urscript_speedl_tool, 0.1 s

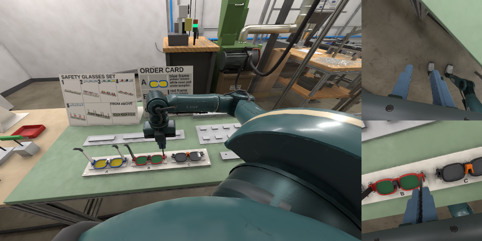R -77 413 304, -2 100 -2, 100 2 9, 5. L -525 393 43, 0 100 1, 82 0 57, 32. Base. Head -40 42. Camera 525, 0 67 74, 100 0 0

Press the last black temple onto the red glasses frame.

speedl(in_tool([0.001, 0.000, 0.018, 0.00, 0.00, 0.00]), a=5) # right
rq_move(255) # right
speedl(in_tool([0.000, 0.000, 0.000, 0.00, 0.00, 0.00]), a=5) # left
rq_move(180) # left
set_base([0.000, 0.000, 0.00])
set_head([0.00, 0.00])
